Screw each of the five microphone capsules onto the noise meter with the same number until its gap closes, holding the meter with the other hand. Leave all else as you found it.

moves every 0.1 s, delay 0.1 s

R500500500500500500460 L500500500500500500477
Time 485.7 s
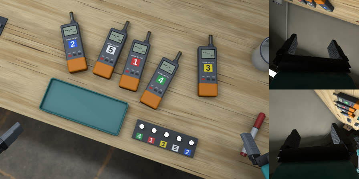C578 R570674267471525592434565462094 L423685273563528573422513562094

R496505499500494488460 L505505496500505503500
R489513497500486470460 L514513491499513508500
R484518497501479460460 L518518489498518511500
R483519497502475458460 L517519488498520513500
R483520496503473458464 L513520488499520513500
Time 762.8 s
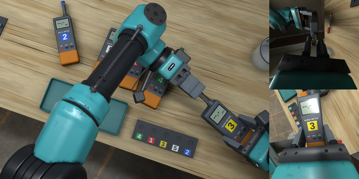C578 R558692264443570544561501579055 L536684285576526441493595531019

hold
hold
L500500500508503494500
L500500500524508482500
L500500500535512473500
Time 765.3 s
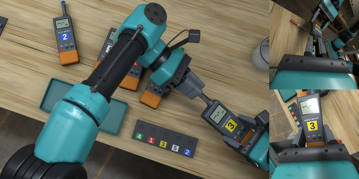C578 R558692264443570544562501579055 L536684285576526440454457422012

L500500500540513469500
L500499500541514468500
L500500501540514469500
L500500500540513469500
L500500500540513469500
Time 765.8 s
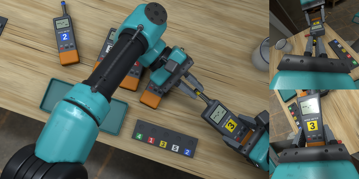C578 R558692264443569544561500579055 L536684285576526440435540435012

L500500500533511474500
L500500500517506486500
hold
hold
L500500501500500500513
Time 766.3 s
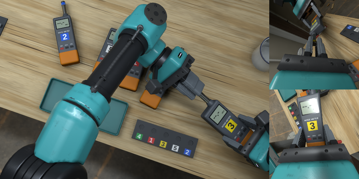C578 R558692264443570544561500579055 L536684285576526440450582472012

hold
L500500500
hold
L499499501
L490496507
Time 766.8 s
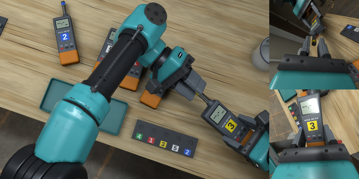C578 R558692264443570544561501579055 L536684285576526440450582472025

R500500501 L479494514501499500500
R498505513497505497500 L471494512503498503500
R496511528493511493500 L468496505506497506500
R494513534492513492500 L466498497508496509500
R494513535492514492500 L464500492510496511500
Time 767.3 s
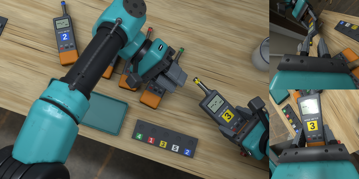C578 R557695272452576544569502572055 L523682289576534445446581476025

R494511533493515493500 L464500489511496512500
R494510531495515494500 L465500490511495512500
R495508527496515496500 L466500490511495511500
R496507523497516498500 L466500490510496511500
R497506520498516499500 L467500491509496511500
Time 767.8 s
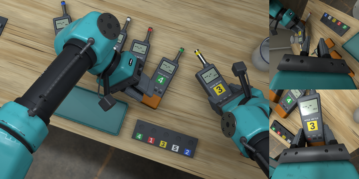C578 R554701287471585544585501553055 L506682284572556459433573484025

R496505518499515499500 L469500492509496510500
R496505517500515499500 L470500492509496510500
R496506517500515500500 L469499491509496510500
R497506517500514500500 L469499491509496510500
R497506517500515500500 L468499492509496510500
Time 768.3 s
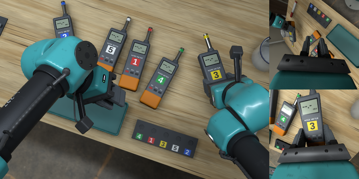C578 R553705298487587548597501524055 L487682278561576477421560490025

R497506519501517500500 L465499491510496511500
R497511519501516500500 L464502490511495512500
R498519514501512500500 L467507491510495511500
R499527508501507500500 L475511493507497508500
R500532503 L487508496
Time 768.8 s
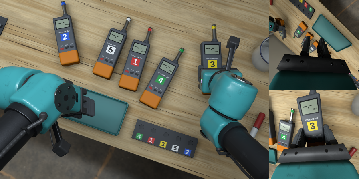C578 R551712306501587550600500498055 L469684274545589496411545493025

R500529501 L497503499
R500521500
R500510500
hold
R500500500
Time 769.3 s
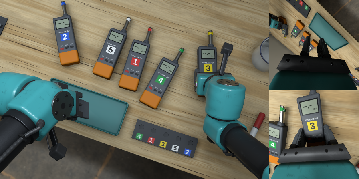C578 R551723307501587550600500497055 L467685273544590498410544493025

hold
hold
R500500500500501500512
hold
R500500501501500500500
hold
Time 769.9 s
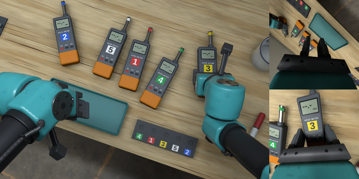C578 R551724307502587549600500497062 L467685273544590498410544493025

R500495498
R500481490
R500469481
R499467475
R498472472
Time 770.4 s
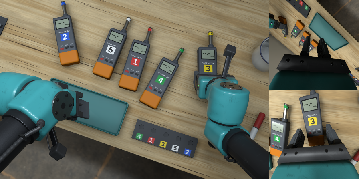C578 R551716302502586551600500497067 L467685273544590498410544493025

R498478467
R497482462
R497484460
R497487465
R498493480
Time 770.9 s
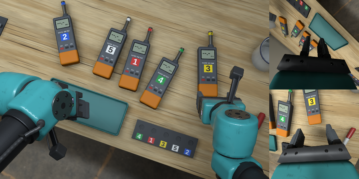C578 R550704284502586551600500497067 L467685273544590498410544493025

hold
R500501500
hold
hold
hold
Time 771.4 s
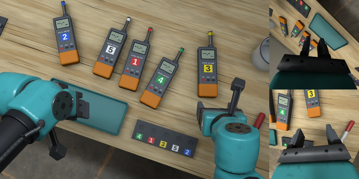C578 R550702279502586550600500497067 L467685273544590498410544493025

hold
hold
hold
hold
hold
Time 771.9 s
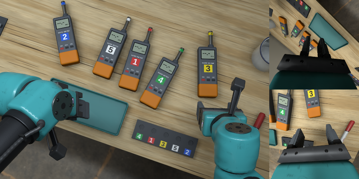C578 R550702279502586550600500497067 L467685273544590498410544493025

done
